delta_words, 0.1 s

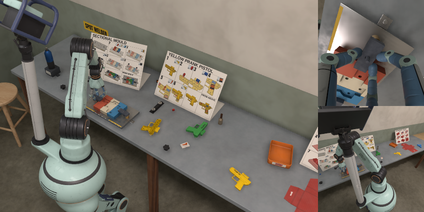R -392 1392 1572, -4 100 -5, 60 6 80, 26, tips 0 -27 147, 14 12 144, -13 12 144. Base. Camera 1444, 0 68 73, 100 0 0

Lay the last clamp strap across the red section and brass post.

R right 0 close 14t500501500i500499500m500499500
